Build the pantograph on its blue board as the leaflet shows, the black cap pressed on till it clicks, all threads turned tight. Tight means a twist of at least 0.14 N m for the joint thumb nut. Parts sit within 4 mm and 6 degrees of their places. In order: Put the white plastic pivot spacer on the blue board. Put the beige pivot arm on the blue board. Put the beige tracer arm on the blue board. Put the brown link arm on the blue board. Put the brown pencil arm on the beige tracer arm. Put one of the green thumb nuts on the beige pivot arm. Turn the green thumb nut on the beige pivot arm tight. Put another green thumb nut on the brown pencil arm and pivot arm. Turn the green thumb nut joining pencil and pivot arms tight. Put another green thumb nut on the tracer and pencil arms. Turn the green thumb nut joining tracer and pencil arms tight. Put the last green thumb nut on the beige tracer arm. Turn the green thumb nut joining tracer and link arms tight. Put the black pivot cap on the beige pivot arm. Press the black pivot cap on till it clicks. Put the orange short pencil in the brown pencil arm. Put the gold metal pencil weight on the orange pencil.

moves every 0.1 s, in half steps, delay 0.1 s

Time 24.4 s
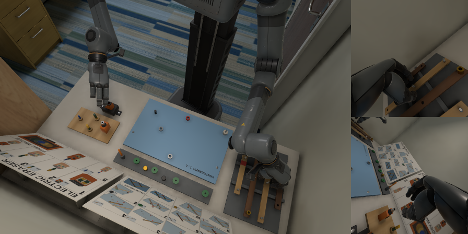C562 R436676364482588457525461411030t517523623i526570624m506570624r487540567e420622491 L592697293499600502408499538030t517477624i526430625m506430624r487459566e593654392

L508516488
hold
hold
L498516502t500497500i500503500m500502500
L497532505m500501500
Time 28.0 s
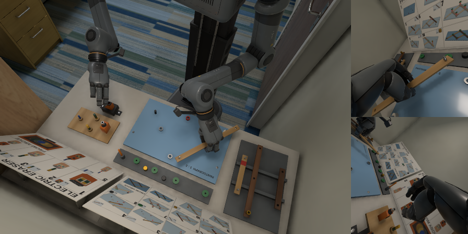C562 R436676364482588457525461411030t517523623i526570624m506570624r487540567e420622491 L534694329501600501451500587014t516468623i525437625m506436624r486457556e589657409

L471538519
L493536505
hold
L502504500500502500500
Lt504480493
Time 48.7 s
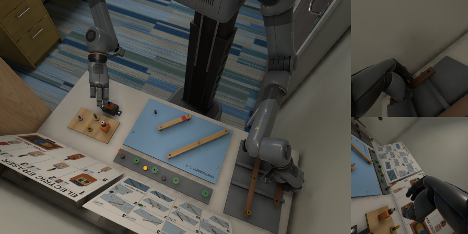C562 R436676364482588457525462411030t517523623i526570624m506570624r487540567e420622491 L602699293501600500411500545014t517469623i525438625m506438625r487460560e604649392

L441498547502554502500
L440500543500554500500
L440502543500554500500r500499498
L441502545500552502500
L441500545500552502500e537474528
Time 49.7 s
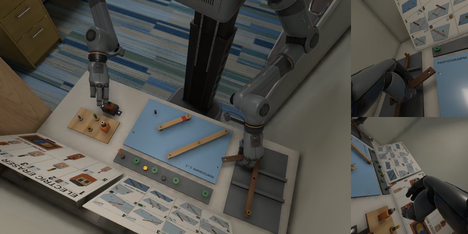C562 R436676364482588457525461411030t517523623i526570624m506570624r487540567e420622491 L569697317501600500490500599014t517469623i525438625m506438625r487458556e623639411

L441500545500554502500
L441500545500552502500
L441500545502552502500
L440500543502552502500
L440500543500554502500
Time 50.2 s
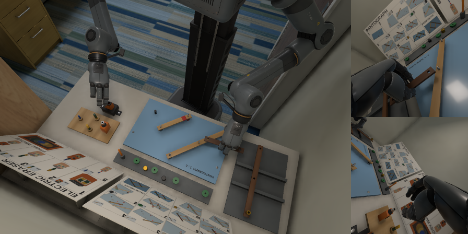C562 R436676364482588457525461411030t517523623i526570624m506570624r487540567e420622491 L553697329501600500539500592014t517469623i525438625m506438625r487458556e630631408

L440500543500554502500
L440500543500554500500
L440500543500552500500
L442500540502550502500
L446502538502548502500
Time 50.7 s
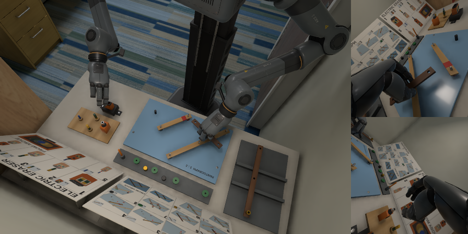C562 R436676364482588457525461411030t517523623i526570624m506570624r487540567e420622491 L536697341501600499578500562014t517469623i525438625m506438625r487458556e632625395

L457506532500542500500
L469510522500530500500
L482510511502516500500
hold
hold
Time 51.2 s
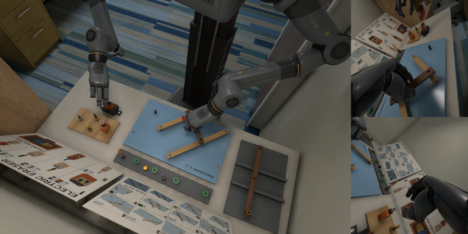C562 R436676364482588457525461411030t517523623i526570624m506570624r487540567e420622491 L526699349501600500594499533014t517469623i525438625m506438625r487458556e629622382

L500500500500500502500
hold
hold
L500500498500502500500
L502504498498506502500
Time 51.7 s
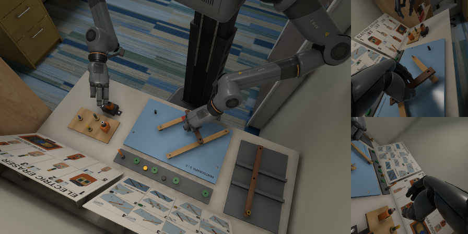C562 R436676364482588457525461411030t517523623i526570624m506570624r487540567e420622491 L526699349500600500594500533014t517469623i525438625m506438625r487458556e629622382

L502506498498506502500
L502508498
L500508498
L500506500
L500504500t503481494m500511495r500499500
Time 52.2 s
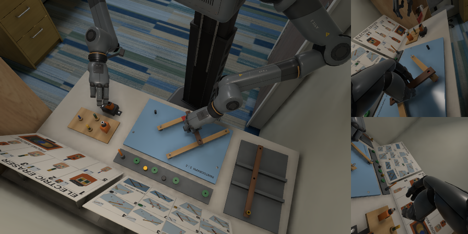C562 R436676364482588457525461411030t517523623i526570624m506570624r487540567e420622491 L526701349499600499595501530014t517469623i525438625m506438625r487458556e629622381

L500504502
L500504502
L500504500
L500504500
hold
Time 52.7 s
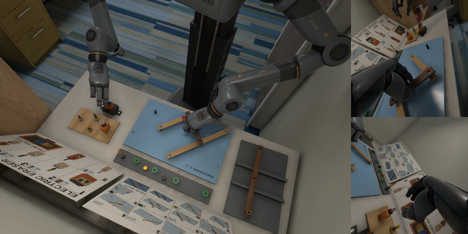C562 R436676364482588457525461411030t517523623i526570624m506570624r487540567e420622491 L526702349499600499595501530014t517469623i525438625m506439625r486457556e629623381

L500500500
hold
hold
L500502500500502500500
L500506500500504502500
L502510500501504504500
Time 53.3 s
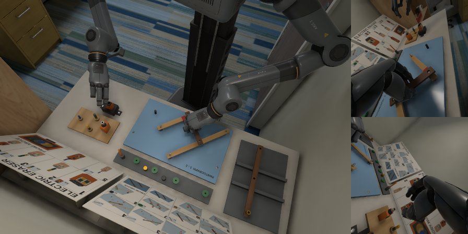C562 R436676364482588457525461411030t517523623i526570624m506570624r487540567e420622491 L525703349499600499596501529014t517469623i525438625m506439625r486457556e628623381

L502512500
L500510500
L498510500
L500508500
L500504500
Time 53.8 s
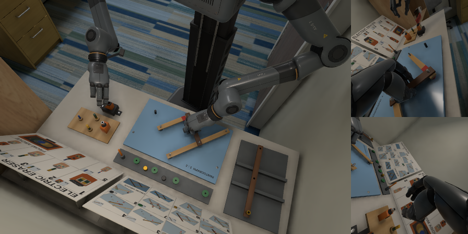C562 R436676364482588457525461411030t517523623i526570624m506570624r487540567e420622491 L526706349498600500596502528014t517470623i525438625m506439624r486457556e628623381

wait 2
L500500500t501490498i500505499m500505498
L500500500500498500500t500501500i500501500m500501500
L500500500i500499500m500499500
L500500500500500500500t500501500i500498500m500498500
L500498500500502500500t500501500i500497500m500498500
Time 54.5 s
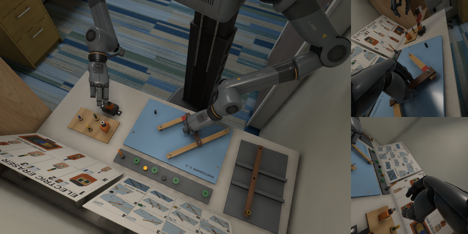C562 R436676364482588457525461411030t517523623i526570624m506570624r487540567e420622491 L525706349498600500596502528018t517472624i525437625m506438625r486457556e628624382

L500494500t500502500i500497500m500497500
L500482500t500505500i501495500m500494500r500501504
L502472500500498500500t500503500r500501505
L515468493500482500500r500501505
L531470482500464498500r500501505
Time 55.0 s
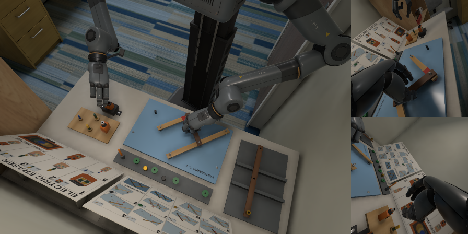C562 R436676364482588457525461411030t517523623i526570624m506570624r487540567e420622491 L526701348497600499595503530028t517476624i526431625m506431625r487458560e629621381

L548482473500444500500r500501505
L561494467500430500500r500501504e508538604
L569500464500422498500
L569500462500420498500
L568502460500420498500
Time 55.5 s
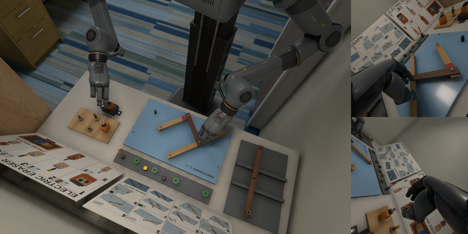C562 R436676364482588457525461411030t517523623i526570624m506570624r487540567e420622491 L541698340498600499563502578028t517476624i526431625m506431625r487460566e632628403

L568502460499422496500
L569502462499422496500e449546555
L569500462500422498500e446544538
L566500460500420498500e439546525
L567502462500420498500e435548509
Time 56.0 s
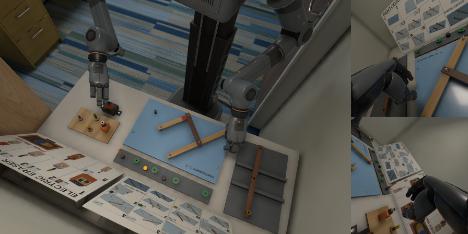C562 R436676364482588457525461411030t517523623i526570624m506570624r487540567e420622491 L560698330500600499494501600028t517476624i526431625m506431625r487460566e620640422

L567502462500422498500e434544495
L565500463502422498500e434542481
L564500461502422500500e433538467
L562502461500424500500e436534456
L557502466500432498500e443528453
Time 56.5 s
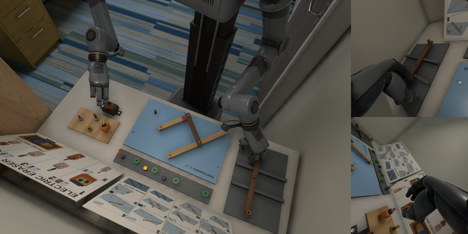C562 R436676364482588457525461411030t517523623i526570624m506570624r487540567e420622491 L579698320500600500429500570028t517476624i526431625m506431625r487460566e603652420

L548502471502442498500e453520453
L533508480502456498500e467512461
L520512486500472498500
L511508494500486500500
L504502497500496500500
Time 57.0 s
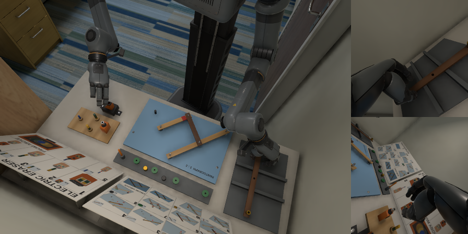C562 R436676364482588457525461411030t517523623i526570624m506570624r487540567e420622491 L588700315500600501406500535028t517476624i526431625m506431625r487460566e593656410

hold
hold
L498514500t500499500i500502500m500501500
L500530500t500495499i500504499m500503499
L500536498t500498500i500502500m500502500
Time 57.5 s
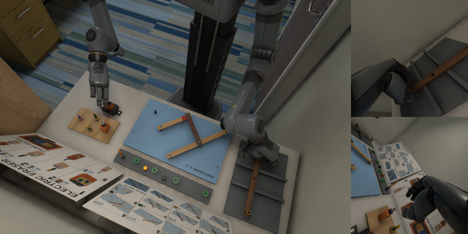C562 R436676364482588457525461411030t517523623i526570624m506570624r487540567e420622491 L589703315501600501406500535027t517475624i525432625m506431625r487460566e592656409

L500530500
L500518500
hold
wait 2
Lt500495500i499506500m500505500
hold
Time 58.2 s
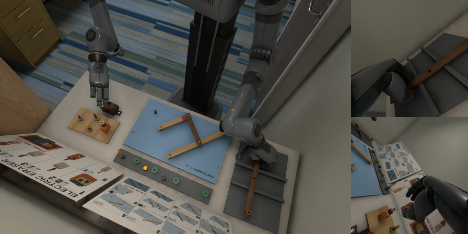C562 R436676364482588457525461411030t517523623i526570624m506570624r487540567e420622491 L589708315501600501406500535024t517474624i525433625m506433625r487460566e592657410

Lt500495500i499507500m500506500
Lt500500499i500502500m500503500
Lt501490497i499506498m500504498r500500499
Lt502479493i499511496m500508496r500500497
Lt503472490i499514494m500511494
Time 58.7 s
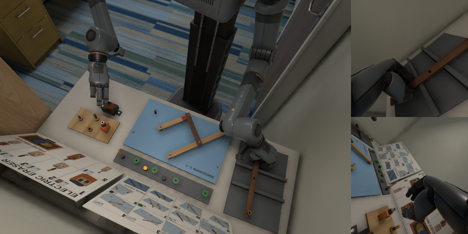C562 R436676364482588457525461411030t517523623i526570624m506570624r487540567e420622491 L589708315501600501406500535016t517471624i525438625m506438625r487460566e592657410

Lr500500497
L498486500i499514495r500500497
L498462500r500500497
L487448504500510500500r500500497
L465446508500528500500
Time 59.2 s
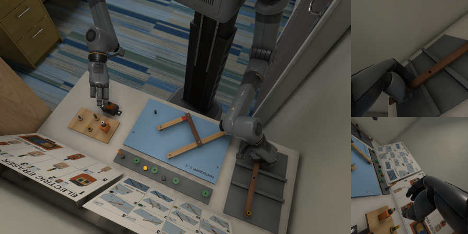C562 R436676364482588457525461411030t517523623i526570624m506570624r487540567e420622491 L588704315500600501406500535014t517469623i525438625m506439624r487460561e592657410

L447460513500542500500r500499497e525492518
L438478515500548500500e530490521
L436494515500550502500e528490520
L436500515500550502500r500499499e527490518
L436500515500550502500e529488513
